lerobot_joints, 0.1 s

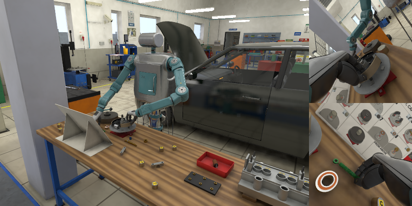R joints 29 24 -42 74 16 -50 34, 528 -205 14, -1 0 -100, 100 7 -1, 7, tips 15 35 124, 24 57 125, 6 57 125. L joints 48 40 -73 82 119 -43 -80, 426 87 108, 1 -36 -93, -7 93 -36, 1, tips 15 -37 124, 23 -52 126, 7 -54 125. Torso joints 420. Base. Camera 1394 1086 715, -75 -59 -31, -62 78 1
{"right_j1.pos": 28.9, "right_j2.pos": 23.9, "right_j3.pos": -42.0, "right_j4.pos": 74.5, "right_j5.pos": 15.6, "right_j6.pos": -49.6, "right_j7.pos": 33.5, "right_grip.pos": 7, "right_thumb_x.pos": 14.6, "right_thumb_y.pos": 35.2, "right_thumb_z.pos": 124.0, "right_index_x.pos": 23.8, "right_index_y.pos": 56.6, "right_index_z.pos": 125.2, "right_middle_x.pos": 5.5, "right_middle_y.pos": 56.9, "right_middle_z.pos": 124.9, "left_j1.pos": 48.0, "left_j2.pos": 39.6, "left_j3.pos": -72.6, "left_j4.pos": 81.9, "left_j5.pos": 119.1, "left_j6.pos": -43.0, "left_j7.pos": -79.7, "left_grip.pos": 2, "left_thumb_x.pos": 15.1, "left_thumb_y.pos": -36.6, "left_thumb_z.pos": 123.8, "left_index_x.pos": 23.1, "left_index_y.pos": -52.1, "left_index_z.pos": 125.6, "left_middle_x.pos": 6.8, "left_middle_y.pos": -54.0, "left_middle_z.pos": 124.8, "t1.pos": 420.1, "forward.pos": 0.0, "left.pos": 0.0, "turn_left.pos": 0.0}

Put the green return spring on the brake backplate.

{"right_j1.pos": 28.8, "right_j2.pos": 23.8, "right_j3.pos": -42.1, "right_j4.pos": 74.0, "right_j5.pos": 15.6, "right_j6.pos": -49.6, "right_j7.pos": 33.5, "right_grip.pos": 0, "right_thumb_x.pos": 16.8, "right_thumb_y.pos": 53.5, "right_thumb_z.pos": 117.4, "right_index_x.pos": 22.1, "right_index_y.pos": 47.8, "right_index_z.pos": 121.9, "right_middle_x.pos": 5.2, "right_middle_y.pos": 49.2, "right_middle_z.pos": 121.3, "left_j1.pos": 48.0, "left_j2.pos": 39.5, "left_j3.pos": -72.7, "left_j4.pos": 81.5, "left_j5.pos": 119.0, "left_j6.pos": -42.9, "left_j7.pos": -79.2, "left_grip.pos": 0, "left_thumb_x.pos": 17.8, "left_thumb_y.pos": -53.5, "left_thumb_z.pos": 117.8, "left_index_x.pos": 20.9, "left_index_y.pos": -42.3, "left_index_z.pos": 121.5, "left_middle_x.pos": 5.2, "left_middle_y.pos": -46.6, "left_middle_z.pos": 121.0, "t1.pos": 420.0, "forward.pos": 0.0, "left.pos": 0.0, "turn_left.pos": 0.0}
